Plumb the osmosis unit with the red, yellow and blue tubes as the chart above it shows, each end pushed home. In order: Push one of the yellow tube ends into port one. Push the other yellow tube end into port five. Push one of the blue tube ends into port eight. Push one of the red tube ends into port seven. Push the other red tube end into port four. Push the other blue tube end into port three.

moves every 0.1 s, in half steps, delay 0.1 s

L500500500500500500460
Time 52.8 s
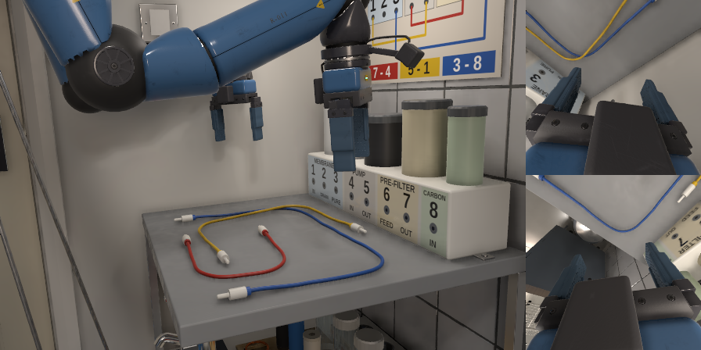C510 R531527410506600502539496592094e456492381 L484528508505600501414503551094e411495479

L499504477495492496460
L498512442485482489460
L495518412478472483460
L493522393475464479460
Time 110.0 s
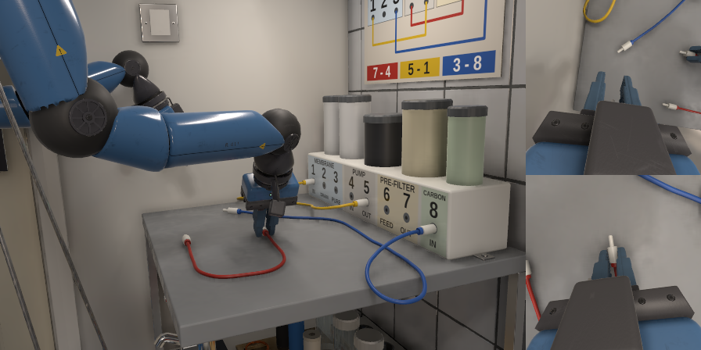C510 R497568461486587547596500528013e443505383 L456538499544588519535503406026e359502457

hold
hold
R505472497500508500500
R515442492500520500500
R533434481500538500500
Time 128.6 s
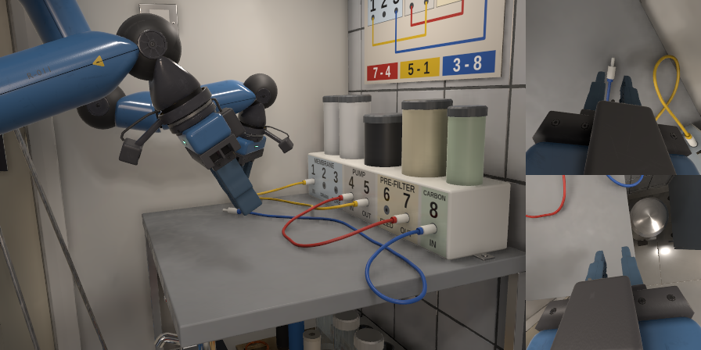C510 R493538394545588518534502406026e393501356 L481556500471594519546496589026e419504475

L500526500498498506500
L497550501499494510500
L497550501499496508500
L500540500499498504500
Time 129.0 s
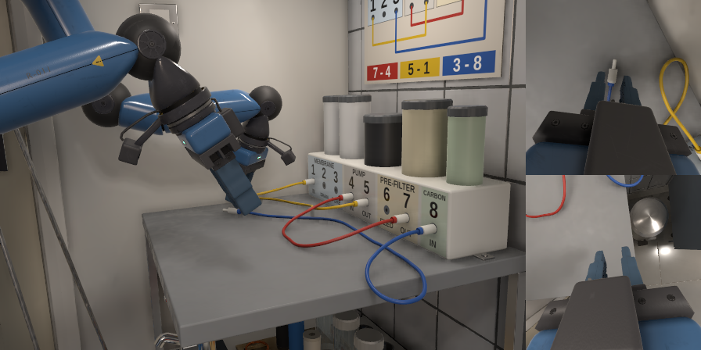C510 R493538394545588518534502406026e393501356 L480564500466592518544499590026e422502476

L500530500
L500520500
hold
hold
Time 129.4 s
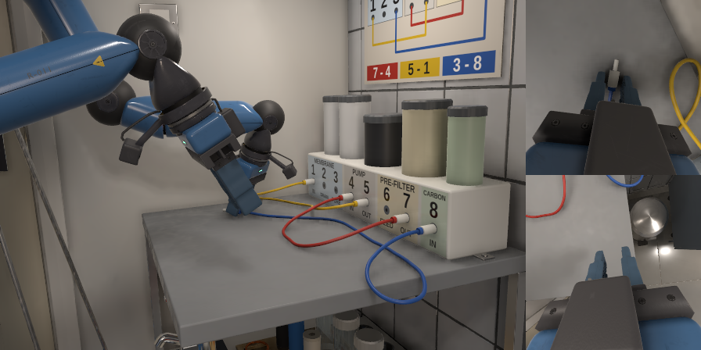C510 R493538394545588518534502406026e393501356 L480568500465592517544500590026e423502476

L500500500500500500474
hold
hold
hold
hold
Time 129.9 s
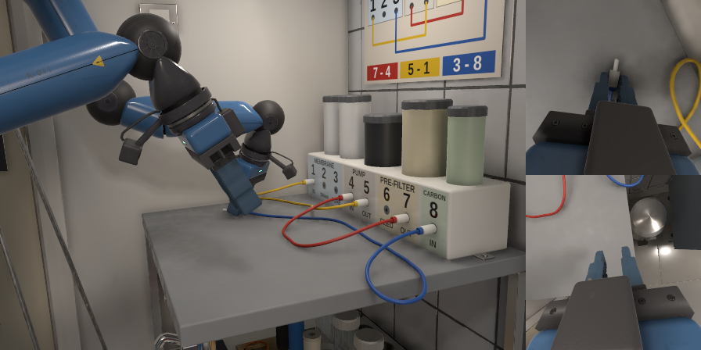C510 R493538394545588518534502406026e393501356 L480568500465592517544500590014e423502476

hold
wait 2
L504472499500512500500
L511446499500526500500
L521440499500546500500
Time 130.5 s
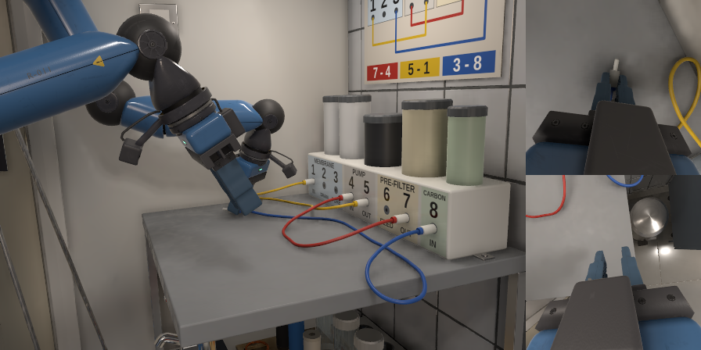C510 R493538394545588518534502406026e393501356 L481566500466592518547500588013e423502476

L530446497499562502500
L539458496501572503500
L543470497502576501500
L545480498500576500500
